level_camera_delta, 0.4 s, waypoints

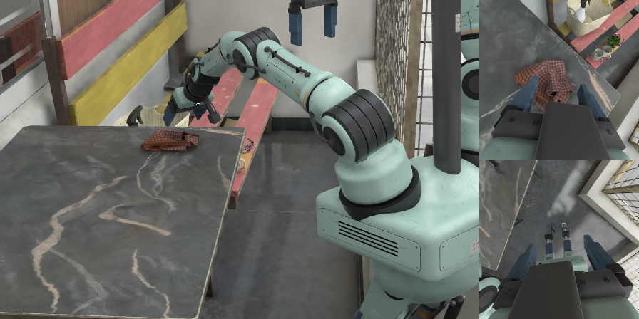R 155 463 1821, 0 100 0, 80 0 60, 94. L -177 717 2005, -34 73 59, 86 0 50, 80. Camera 1565, -1 39 92, 100 3 0

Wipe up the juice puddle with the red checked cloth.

R500500500 L521448463483500490500
